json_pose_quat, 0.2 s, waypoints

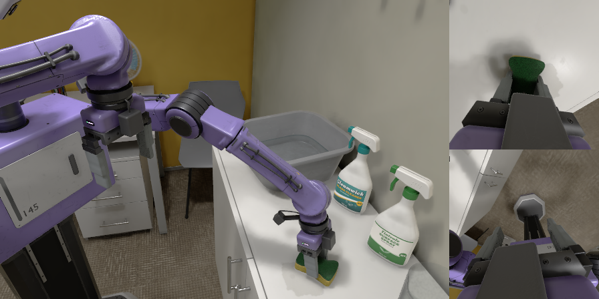R 356 36 378, 0 0 -100, 0 -100 0, 94. L 683 299 23, 23 -2 -97, -11 -99 0, 47. Camera 755 -267 712, -44 71 -54, 85 52 0
{"right": {"position": [0.356, 0.036, 0.378], "rotation": [0.000, 1.000, 0.000, 0.000], "gripper": 0.094}, "left": {"position": [0.683, 0.299, 0.023], "rotation": [0.005, 0.992, -0.057, 0.114], "gripper": 0.047}}

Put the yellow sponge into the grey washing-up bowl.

{"right": {"position": [0.357, 0.035, 0.378]}, "left": {"position": [0.682, 0.223, 0.021], "rotation": [0.006, 0.992, -0.059, 0.113], "gripper": 0.045}}
